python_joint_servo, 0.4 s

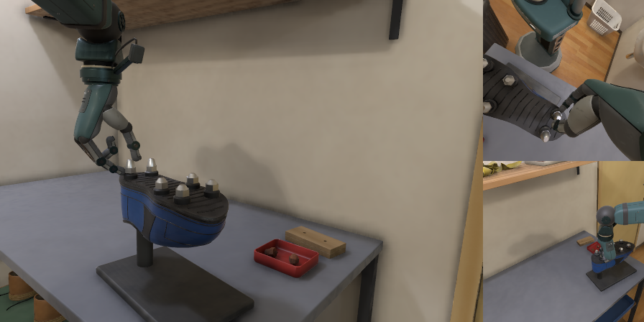R joints -61 19 79 82 -125, 339 425 215, 60 6 -80, -80 -8 -60, 10, tips 15 29 124, 16 64 126, 6 44 74. Torso joints 468. Base. Camera 209 -186 328, 51 84 -17, 86 -51 4
arm.servo_j([-1.061, 0.326, 1.380, 1.436, -2.180])
arm.gripper.move(0.010)
arm.move_thumb(0.015, 0.029, 0.124)
arm.move_index(0.016, 0.064, 0.126)
arm.move_middle(0.006, 0.044, 0.074)
torso.move(0.468)
base.move(0.000, 0.000, 0.000)

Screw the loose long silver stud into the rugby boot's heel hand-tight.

arm.servo_j([-1.061, 0.342, 1.363, 1.439, -2.082])
arm.gripper.move(0.000)
arm.move_thumb(0.017, 0.042, 0.121)
arm.move_index(0.018, 0.048, 0.121)
arm.move_middle(0.006, 0.044, 0.072)
